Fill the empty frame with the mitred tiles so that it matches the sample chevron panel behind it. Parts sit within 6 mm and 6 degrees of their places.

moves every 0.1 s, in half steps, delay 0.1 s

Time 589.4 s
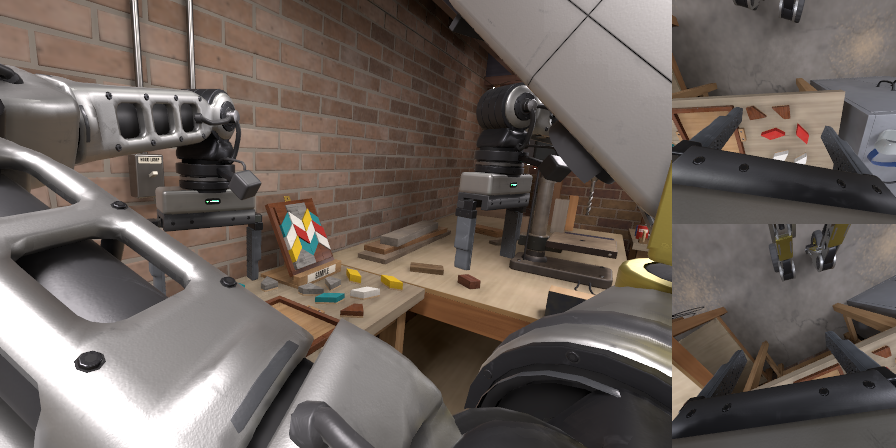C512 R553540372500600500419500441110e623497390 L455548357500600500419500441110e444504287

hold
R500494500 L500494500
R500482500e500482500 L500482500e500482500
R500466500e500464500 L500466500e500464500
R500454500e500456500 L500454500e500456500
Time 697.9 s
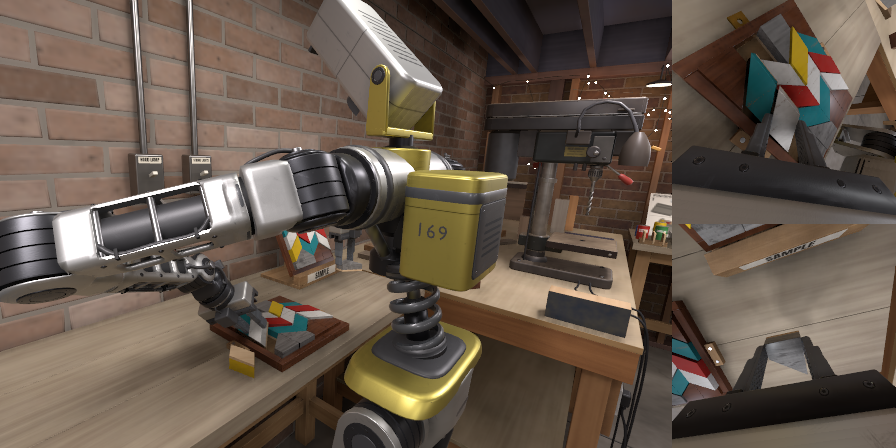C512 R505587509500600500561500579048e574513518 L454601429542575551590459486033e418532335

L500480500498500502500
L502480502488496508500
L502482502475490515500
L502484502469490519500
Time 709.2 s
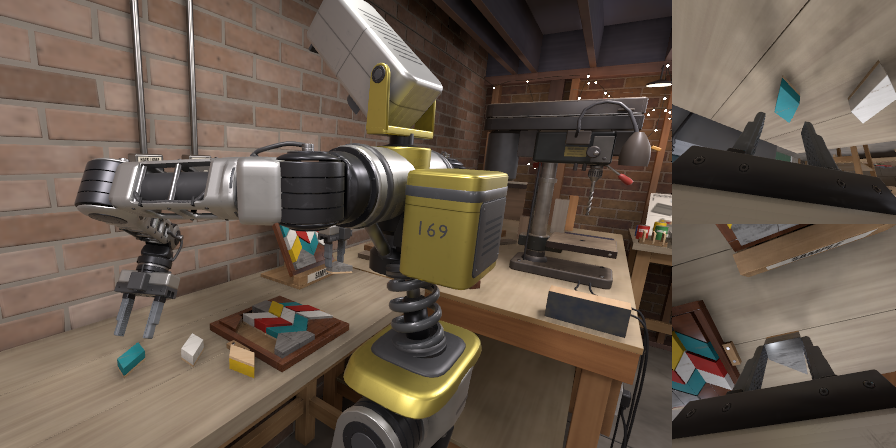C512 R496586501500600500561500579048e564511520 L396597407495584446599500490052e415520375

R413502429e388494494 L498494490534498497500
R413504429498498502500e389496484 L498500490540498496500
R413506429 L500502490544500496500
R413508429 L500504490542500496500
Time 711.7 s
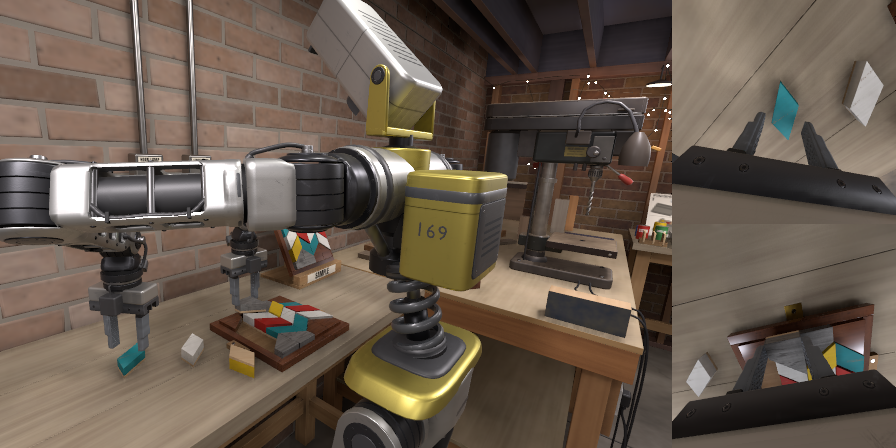C512 R441599456501600500561499579048e498522493 L396602403501600499599499490052e415519340

R510512494 L500518500
R504510496 L498514500
R500510500 L500510500
R498510500 L500506500
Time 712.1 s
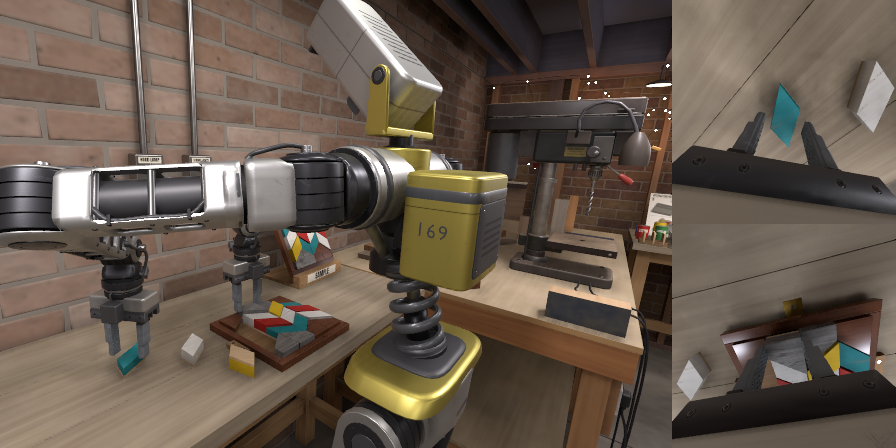C512 R443602455500600500561500579048e499523493 L396606404501600499599499490052e415520341

R498508500 L500504500
R498504500500500500510 L500502500502500502477
R500502500500500500504
R500500500 L500500500500500500500
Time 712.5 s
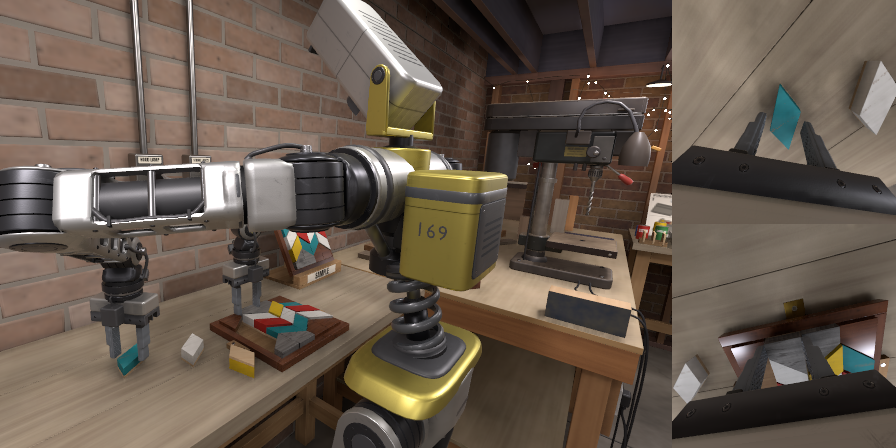C512 R442604455501600500561500579059e498524493 L396607404500600500599500490033e415521341

hold
R500498502 L500496500
R500490500 L500484500500500500495
R500480500 L500470500
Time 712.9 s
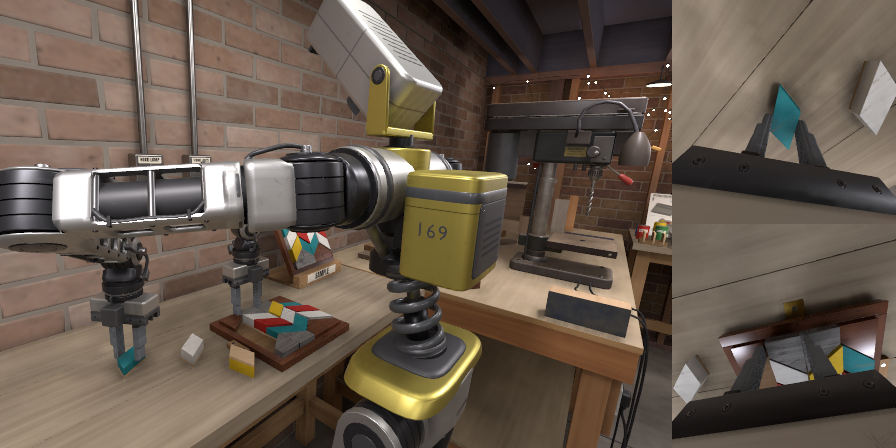C512 R442604455501600500561499579052e498524493 L396606403500600500599500490033e415520341

R502470502 L502456502
R508464506500500500527 L508450506
R527460519 L525458515500498500500
R545460536 L543470528
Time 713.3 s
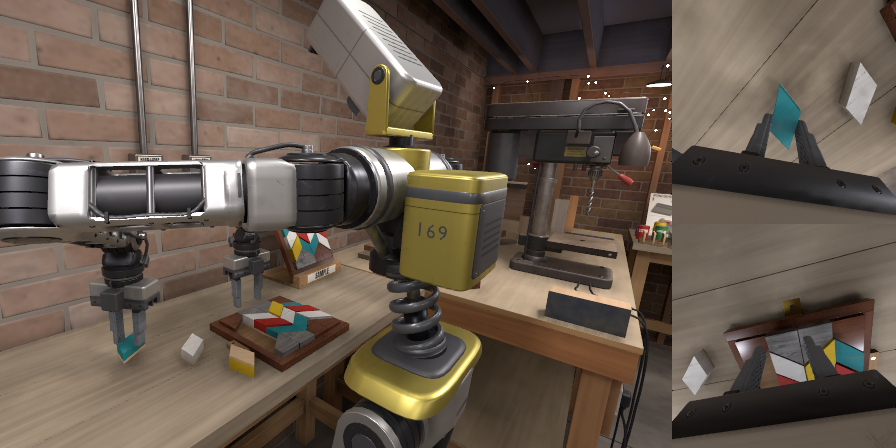C512 R443598456500600500561500579067e499521495 L397598404500600500599500490033e415518339

R566460553 L562482542498496500500
R581458563 L576488549498494500500
R587460567e591462562 L582492553500494498500e490496546
R589464569e600466556 L582496553502494498500e492494552
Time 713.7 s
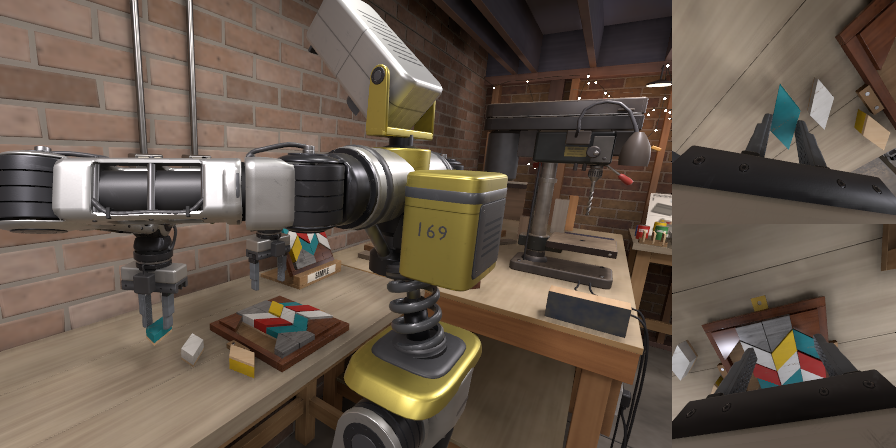C512 R457589467500600500561500579079e513514507 L410593412500600499600500493033e414516344

R587468569e606474548 L580498551500494500500
R587472567e608482538 L582502551500494500500
R589474567e609490528 L582506553500494500500
R587478567e613492520 L580508551500494498500
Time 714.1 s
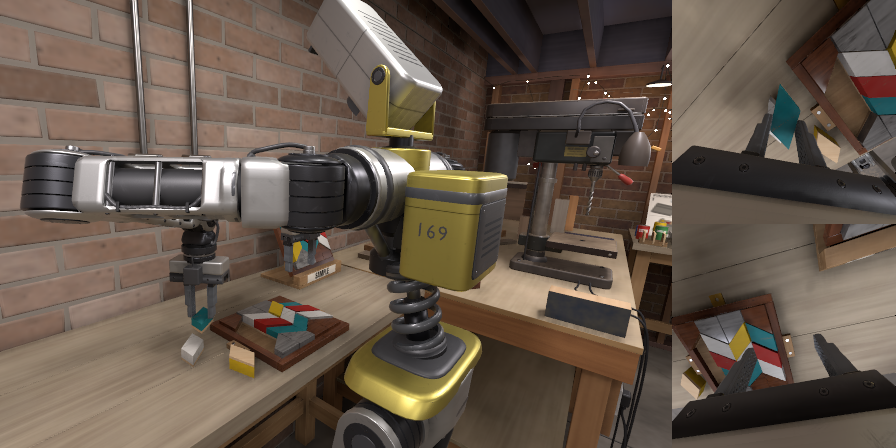C512 R478580483500600500561500579079e542508519 L430593425500600500600500498033e413517361

R574484559e600496510 L570510543
R560488546e580502503 L555510536502496500500
R539492530e550498498 L535508525
R521496517e528502499 L521504513
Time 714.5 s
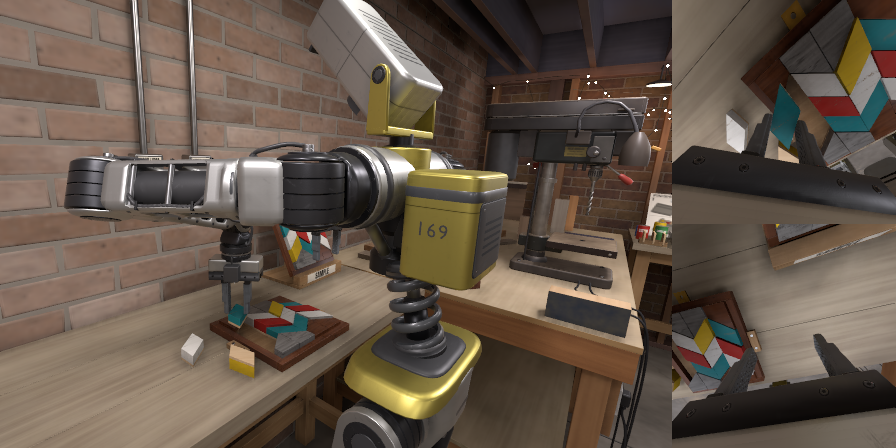C512 R493577495500600500561500579079e560507520 L444595434500600500600500502033e414519373

R508498508e512500500 L508500506
R504500502e504498500
L500500500
hold
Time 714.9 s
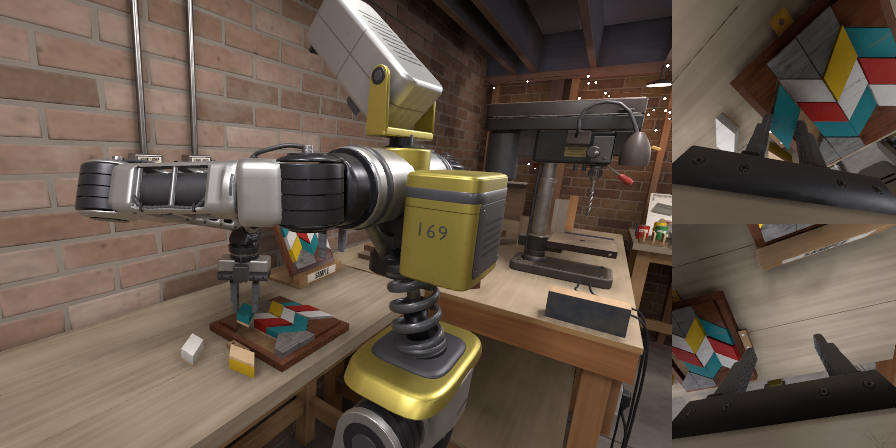C512 R495576496500600500561500580079e562507520 L446595436500600500600500502033e414519374

L500502498
L500510496
L500518494
L500522496
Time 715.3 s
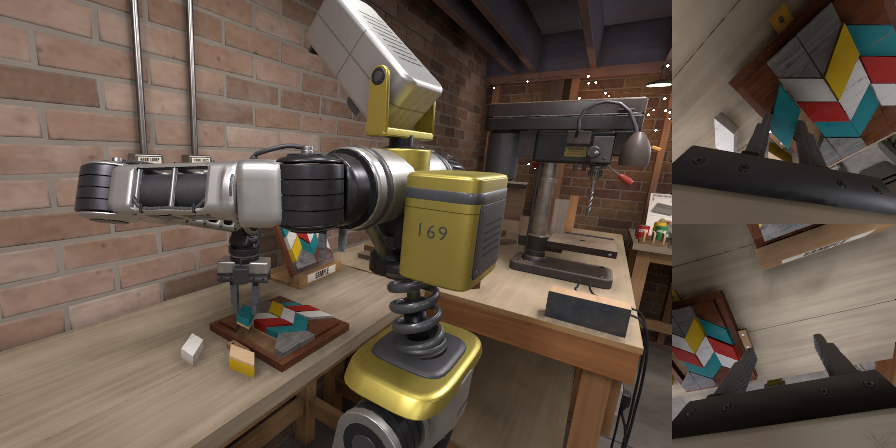C512 R495576496500600500561500579079e562507520 L446597435500600500600500502033e414520374

L500524498500498500500
L500522502
L498518504
L498516504
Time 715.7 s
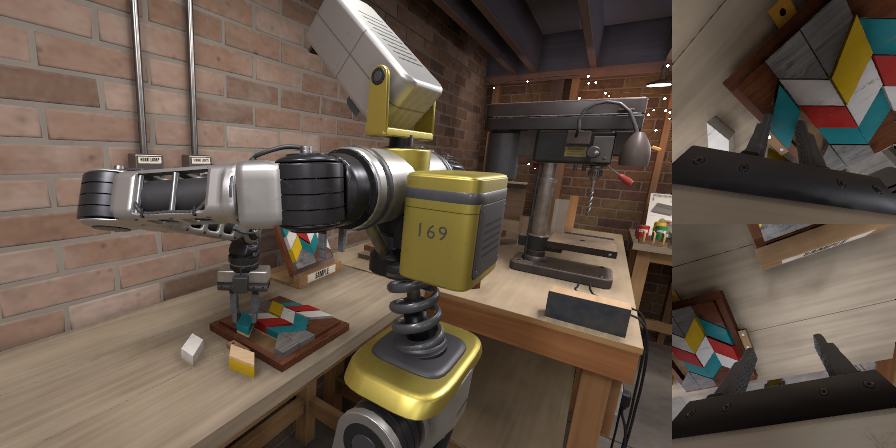C512 R495576496500600500561500579079e562507520 L446602435500600500600500503033e415523374

L498518502
L496518500
L494512500498500500510
L494510500498500500504
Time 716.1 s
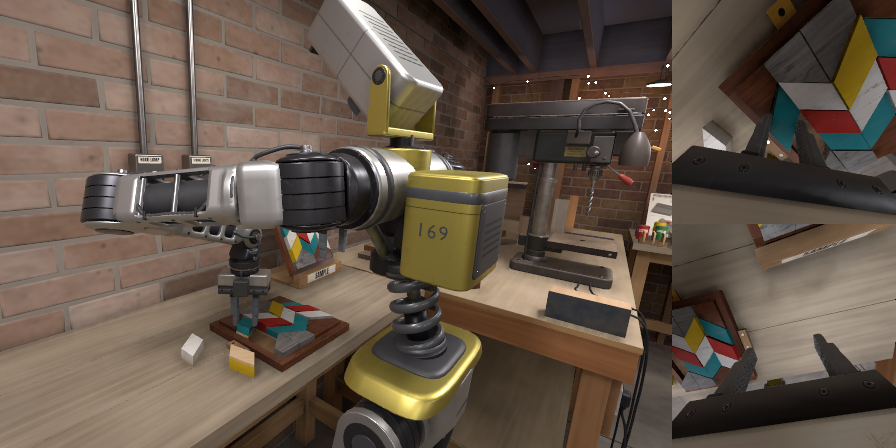C512 R496576496500600500561500579079e562507520 L446604436501600500600499502033e415524375

L494508498500500500500
L500490500
L500476498
L496466496
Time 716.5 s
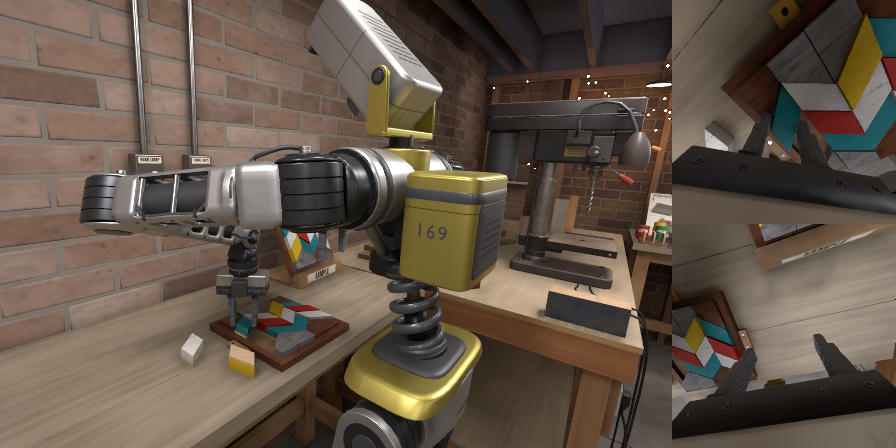C512 R495576496500600500561500579079e562507520 L445603435500600500600500502038e415524375

L485462487500500500514
L456466460
L431476433500498500500
L419500419500496500500e494482398
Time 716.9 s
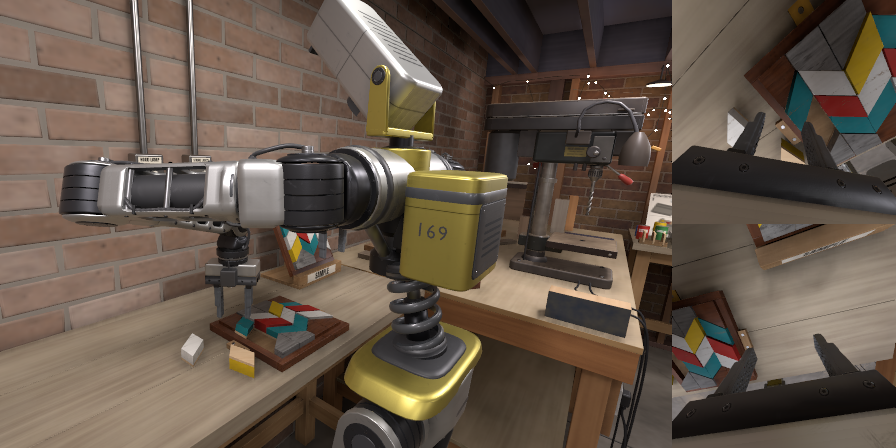C512 R495576496500600500561500579079e562507520 L439596429500600500600500503052e413520368

L423520421
L444520442498498500500
L467512467
L485506487
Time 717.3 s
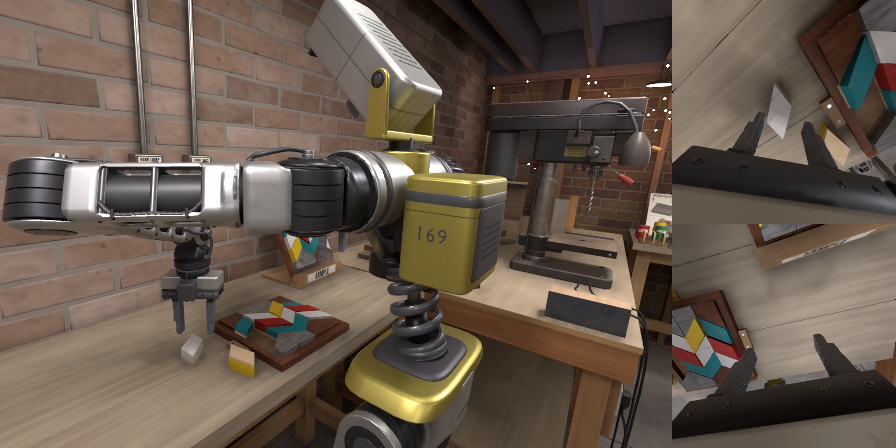C512 R495576496500600500561500579079e562508520 L424599414500600500600500505052e413518347

hold
hold
L500512500
L500524502
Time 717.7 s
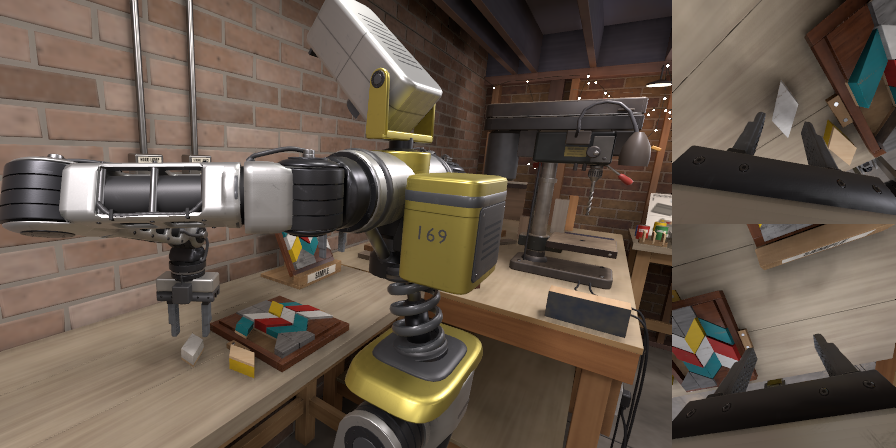C512 R495576496500600500561500579079e562508520 L423600414500600500600500505052e413519347

L500528502
L500526500
L500518500
L500510500502500500477
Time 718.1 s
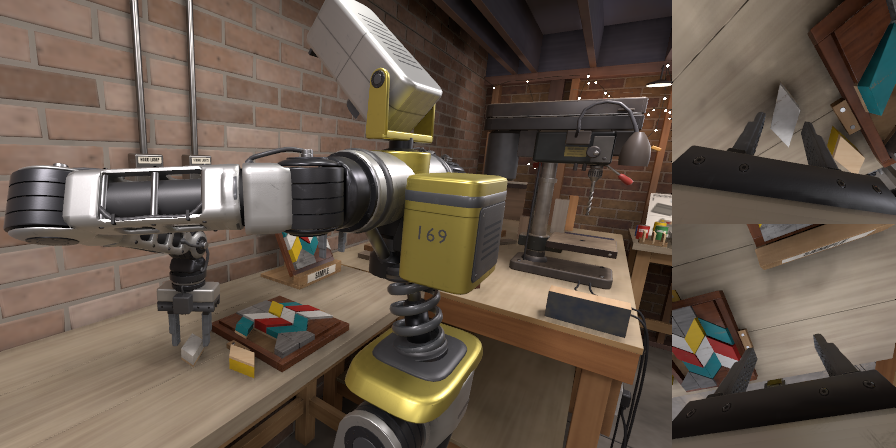C512 R495576496500600500561500579079e562508520 L423605414500600499600500505052e413521349

hold
L500500500
hold
L500498500500500500495
L500486500
L500470500
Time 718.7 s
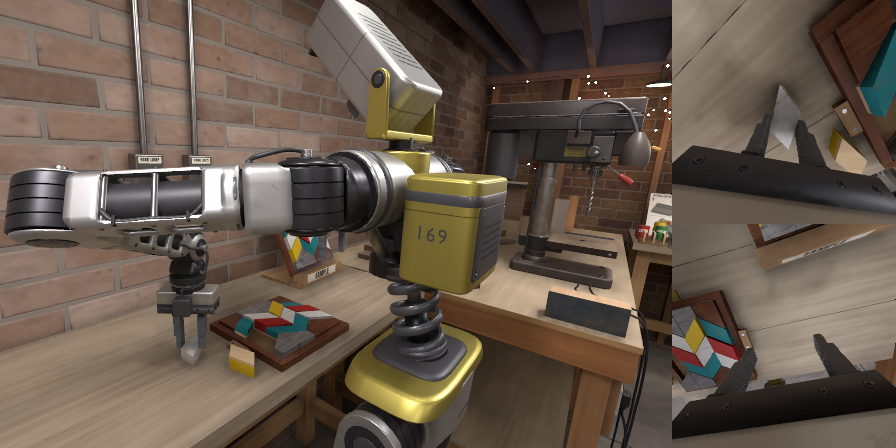C512 R495576496500600500561500579079e562508520 L423606414500600500600500505033e413522348

L502456502
L510450506
L535456517
L561470528498502500500
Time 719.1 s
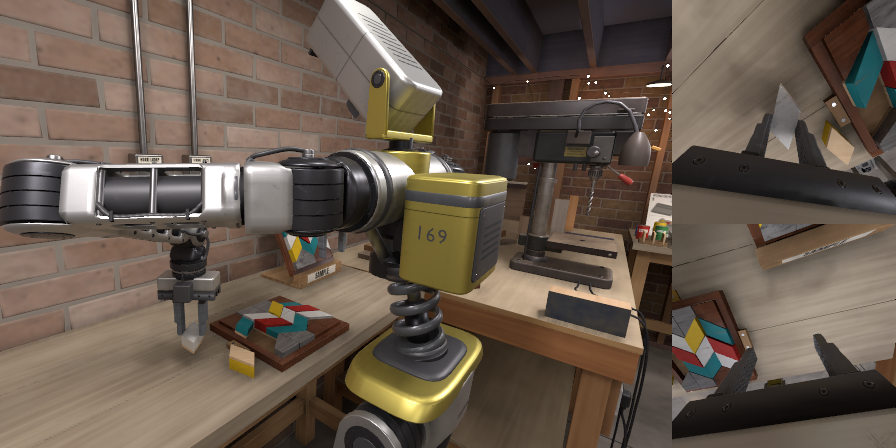C512 R495576496500600500561500579079e562508520 L424597414500600500600500505033e413518347

L588484541e493490566
L602496548500502500500
L596506544500502500500
L579510535
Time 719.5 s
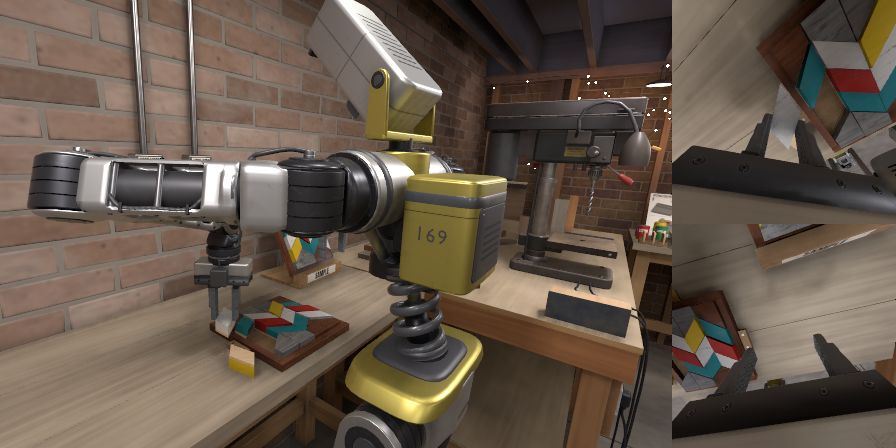C512 R495576496501600500561500579079e562508520 L442593423500600500600500503033e413517360

L553508524502502498500
L531504515
L514502505
L504500502500500500500
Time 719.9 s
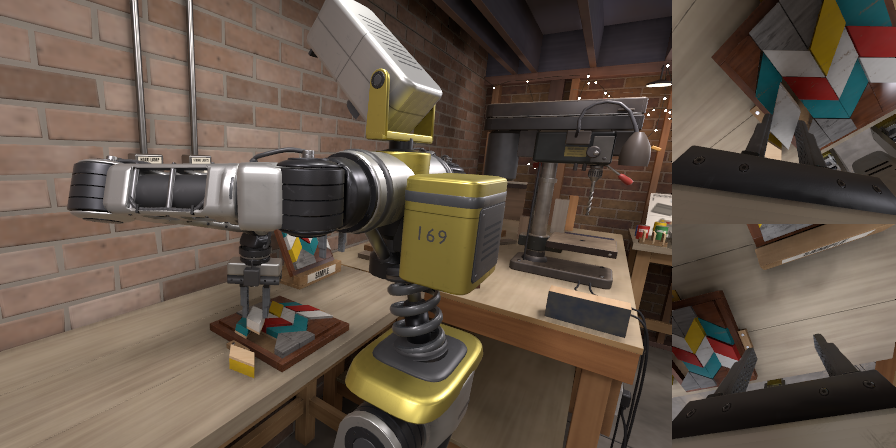C512 R495576496500600500561500579079e562508520 L455594428500600500600500502033e414520372

L500500500
hold
R498500498500502500462 L498498498
R490502488498506500500 L490492488
R479504475496510500500 L481486477
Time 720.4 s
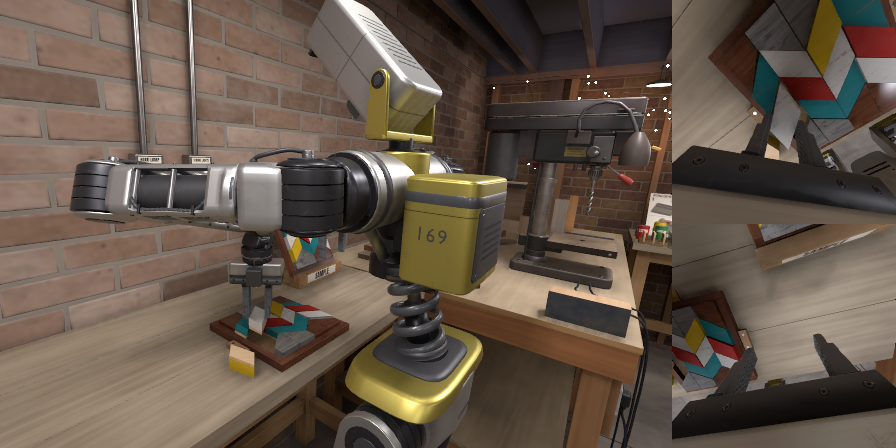C512 R495576496500600500562500579053e561508520 L455594428500600500600500502033e414519371

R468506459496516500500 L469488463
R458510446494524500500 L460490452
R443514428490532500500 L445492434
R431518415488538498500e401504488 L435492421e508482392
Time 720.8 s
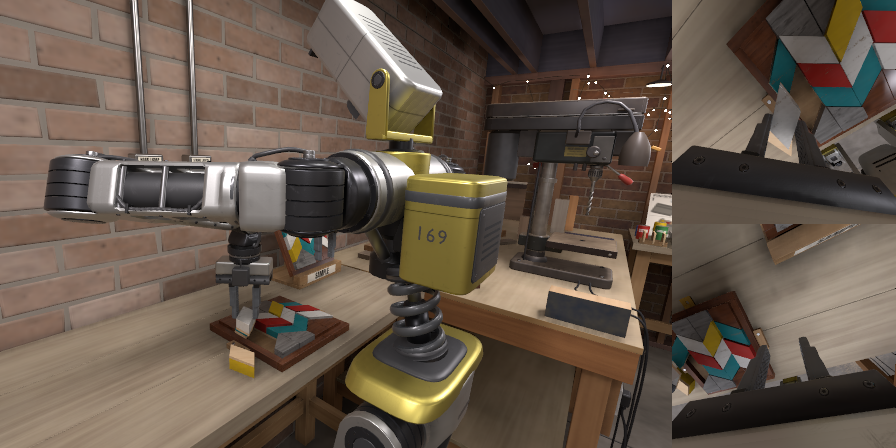C512 R487578486500600496573503568041e547509520 L447591419500600500600500502033e413517355

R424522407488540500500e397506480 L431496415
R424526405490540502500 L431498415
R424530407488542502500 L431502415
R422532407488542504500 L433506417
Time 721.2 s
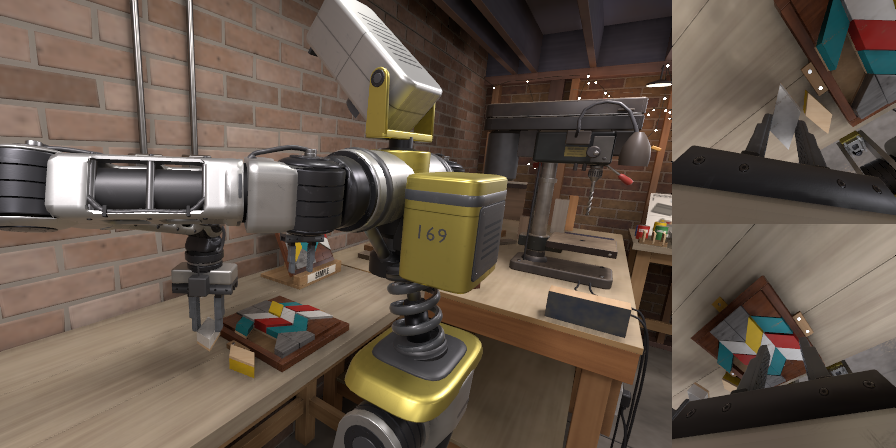C512 R472583468498599489588507546041e530510516 L434591403501600501600499502033e416515335

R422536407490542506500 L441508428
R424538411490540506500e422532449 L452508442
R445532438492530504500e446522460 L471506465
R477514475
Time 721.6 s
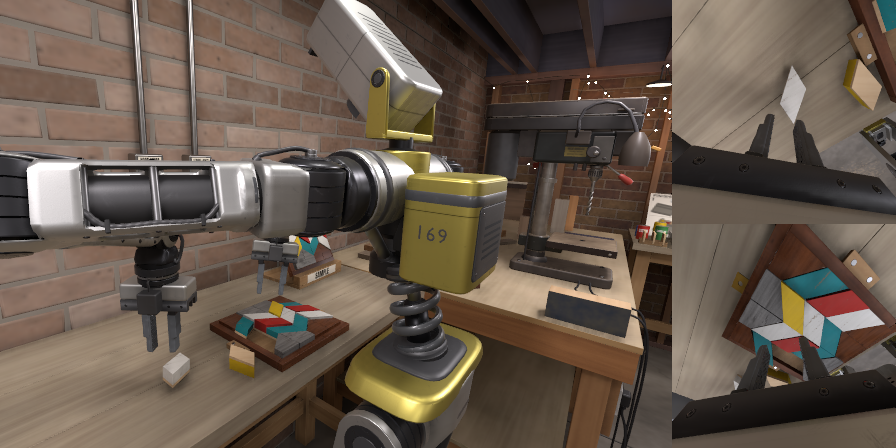C512 R456591447491598482598512516041e511518506 L421592387501600500600499502028e425516318

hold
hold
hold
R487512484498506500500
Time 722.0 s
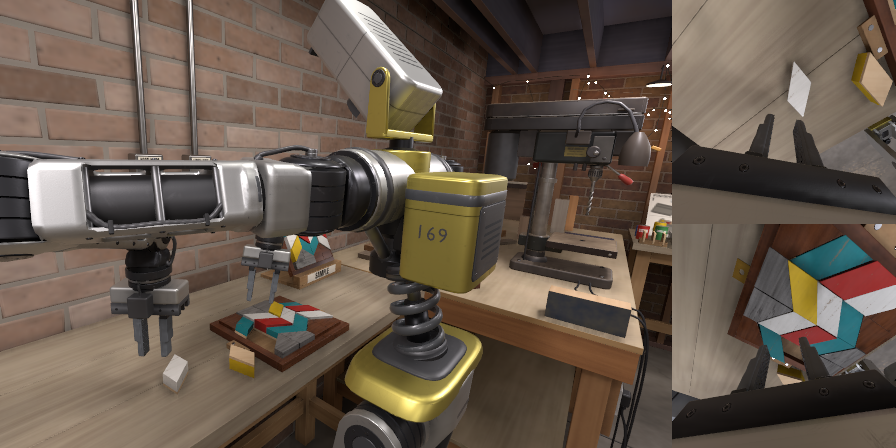C512 R453592444489598481599513510041e508519503 L419592385500600500600500502028e425516317

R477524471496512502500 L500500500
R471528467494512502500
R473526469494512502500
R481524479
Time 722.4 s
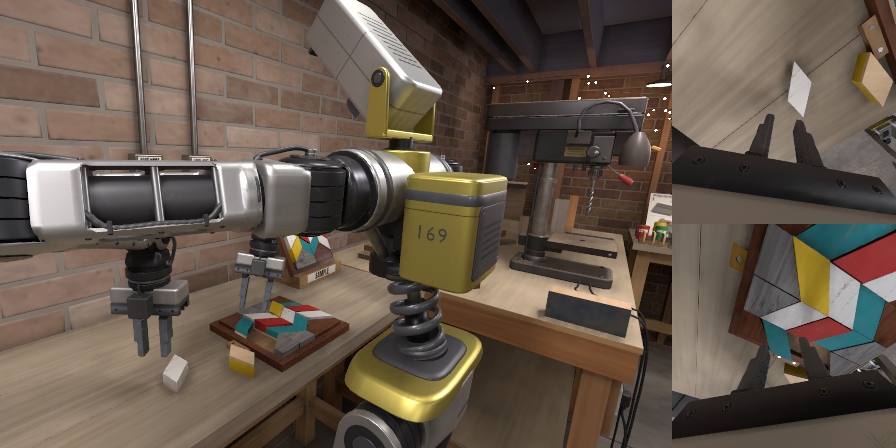C512 R448597439487597479599514503041e504522500 L419592385500600500600500502028e425516317

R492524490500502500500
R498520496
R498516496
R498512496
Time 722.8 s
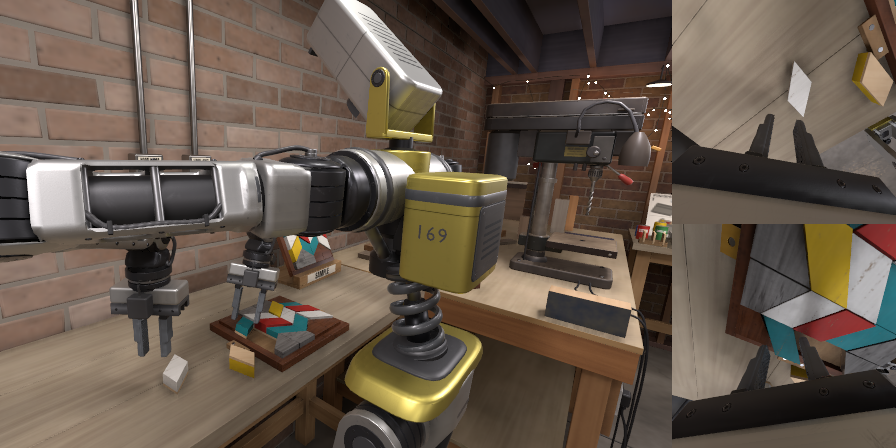C512 R446602436486597479599515500041e502526497 L419592385500600500600500502028e425516317

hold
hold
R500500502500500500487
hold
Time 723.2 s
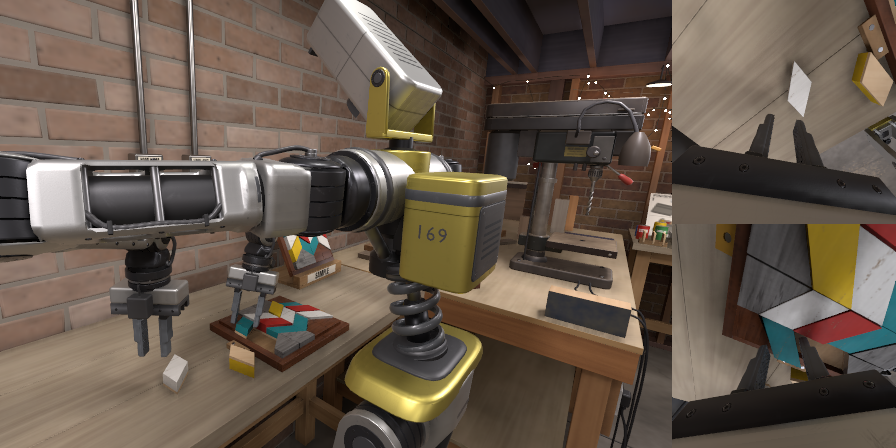C512 R446603436486597479599515500039e501527496 L419592385500600500600500502028e425516317

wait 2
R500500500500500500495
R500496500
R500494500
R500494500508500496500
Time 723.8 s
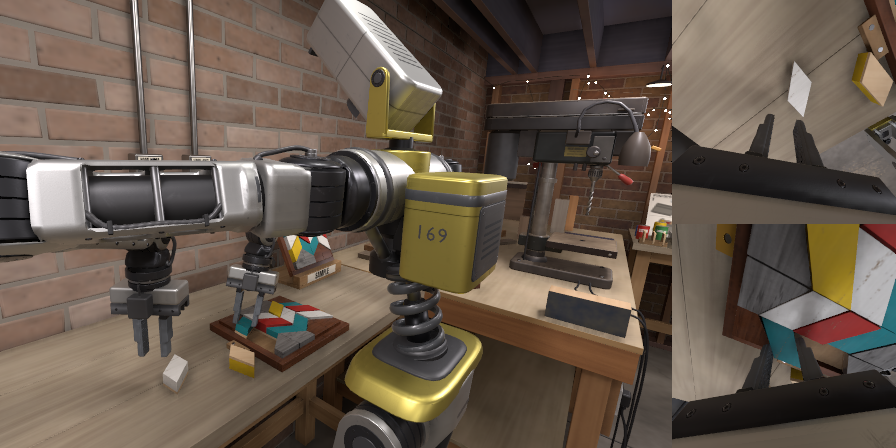C512 R446603436486597479599515500033e502527496 L419592385500600500600500502028e425516317

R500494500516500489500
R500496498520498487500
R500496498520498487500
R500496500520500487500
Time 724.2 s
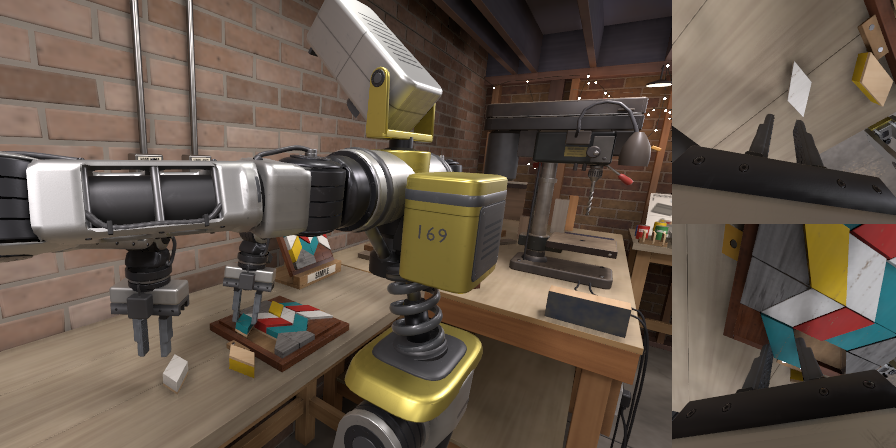C512 R446602436493599490600507502033e496524490 L419592385500600500600500502028e425516317

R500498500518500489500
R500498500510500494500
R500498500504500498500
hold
